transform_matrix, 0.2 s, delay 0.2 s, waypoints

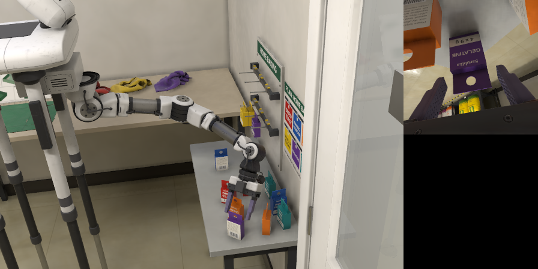R 732 -325 96, -38 -42 -82, 74 -67 0, 74. Base. Camera 506 -1520 1093, 9 87 -48, 99 -14 -7
matrix: 0.551 0.743 -0.381 0.732 0.614 -0.670 -0.418 -0.325 -0.566 -0.003 -0.825 0.096; gripper: 0.074
base: 0.000 0.000 0.000

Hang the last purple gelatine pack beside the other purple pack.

matrix: 0.557 0.743 -0.370 0.723 0.618 -0.669 -0.413 -0.335 -0.554 0.002 -0.832 0.058
base: 0.000 0.000 0.001
